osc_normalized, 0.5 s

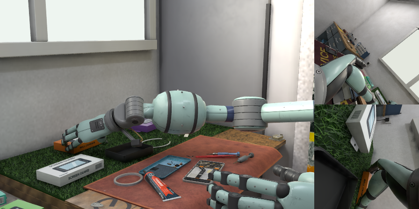R 730 -623 22, 23 -79 -57, 96 29 0, 96, tips 15 -12 123, 21 102 126, 4 106 125, -13 107 122. L 464 14 158, 41 -91 -2, -91 -41 -9, 96, tips 15 12 123, 21 -106 124, 4 -106 125, -13 -107 122. Camera 643 459 344, -12 -98 -18, -99 12 -1

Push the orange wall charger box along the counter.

[-0.248, -0.092, 0.000, 0.000, 0.000, 0.000, -1.00, 0.000, 0.000, 0.000, 0.000, 0.000, 0.000, 0.000, 0.000, 0.000, 0.000, 0.000, 0.000, 0.000, 0.000, 0.000, 0.000, 0.000, 0.000, -1.00, 0.000, 0.000, 0.000, 0.000, 0.000, 0.000, 0.000, 0.000, 0.000, 0.000, 0.000, 0.000]
